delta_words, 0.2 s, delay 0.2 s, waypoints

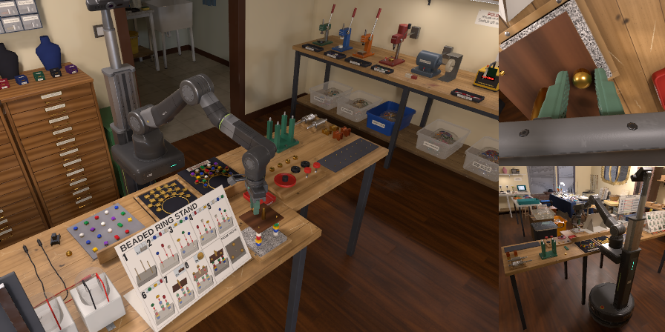R 30 929 1080, 1 100 0, -29 0 96, 27. Base. Camera 1065, 1 56 83, 100 -1 0

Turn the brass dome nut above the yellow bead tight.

R right 1 down 1 ccw 51 B500500500
